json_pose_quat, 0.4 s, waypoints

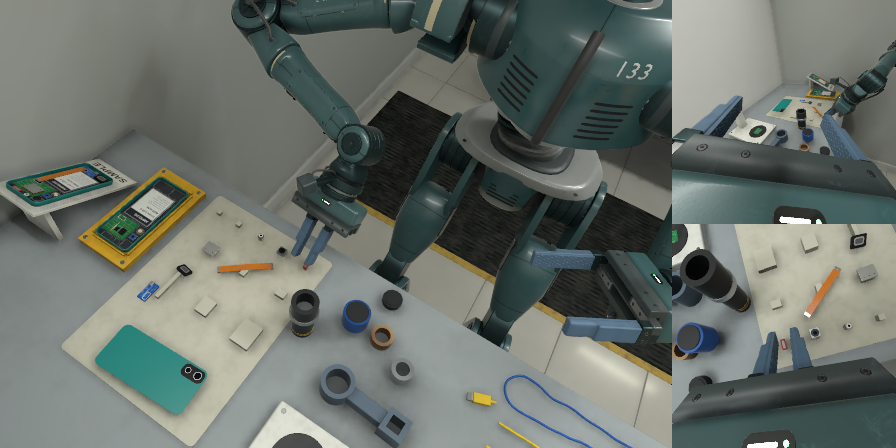R 405 -236 44, 60 -6 -80, -9 -100 0, 18. L 402 102 277, 49 -87 -7, -83 -44 -36, 110. Base. Camera 808 -13 773, -54 -24 -81, -53 84 11
{"right": {"position": [0.405, -0.236, 0.044], "rotation": [0.015, 0.948, -0.043, 0.315], "gripper": 0.018}, "left": {"position": [0.402, 0.102, 0.277], "rotation": [0.231, 0.554, -0.478, 0.642], "gripper": 0.110}, "base": [0.000, 0.000, 0.000]}

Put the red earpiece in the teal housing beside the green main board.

{"right": {"position": [0.403, -0.230, 0.039], "rotation": [0.009, 0.947, -0.026, 0.320]}, "left": {"position": [0.402, 0.103, 0.277]}}
